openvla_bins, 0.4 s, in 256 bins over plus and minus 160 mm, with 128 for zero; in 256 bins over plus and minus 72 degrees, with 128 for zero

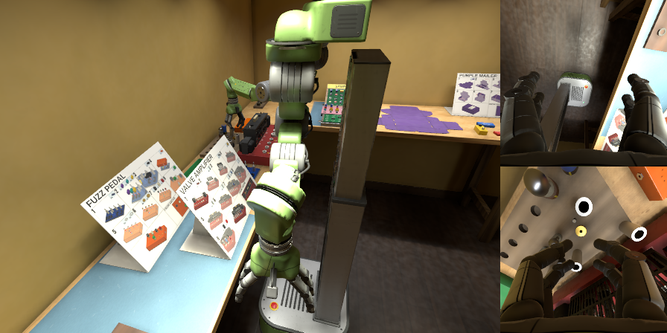R -89 -244 1605, 6 87 50, 86 -30 41, 31, tips 18 -23 147, 18 23 147, -18 23 147, -18 -23 146. L 53 270 554, 4 86 51, -98 -5 17, 126, tips 18 74 147, 18 -74 147, -18 -74 147, -18 74 147. Base. Camera 722, -4 -86 -51

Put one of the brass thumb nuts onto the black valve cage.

126 132 128 127 128 127 63 128 128 128 128 128 128 128 128 128 128 128 128 128 128 128 128 128 128 255 128 128 128 128 128 128 128 128 128 128 128 128 128 128 128
